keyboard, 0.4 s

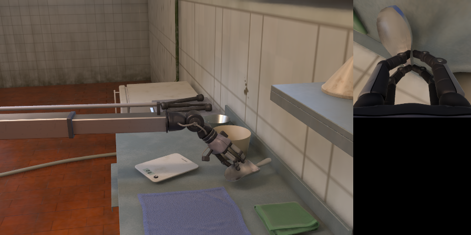R 230 645 1281, 70 72 -3, -42 44 79, 0, tips 19 -6 145, 18 7 146, -18 5 145, -18 -7 146. Camera 713, 0 33 94, 100 1 0

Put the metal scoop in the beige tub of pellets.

> r41
